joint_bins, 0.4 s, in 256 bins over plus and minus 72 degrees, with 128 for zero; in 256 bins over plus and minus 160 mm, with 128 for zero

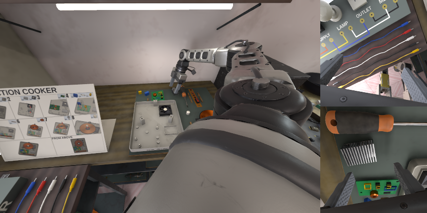R joints 75 84 -93 65 112 -71 -81, 383 -586 870, 15 21 -97, -83 56 0, 74. L joints -29 129 35 107 122 -80 35, 403 295 1082, 0 0 -100, 0 -100 0, 110. Torso joints 411. Base. Head -52 45. Camera 90 -64 1287, 44 -56 -71, -79 -62 0

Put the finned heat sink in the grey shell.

127 126 128 123 130 128 127 172 128 128 128 128 128 128 128 255 128 128 128 128 128 128
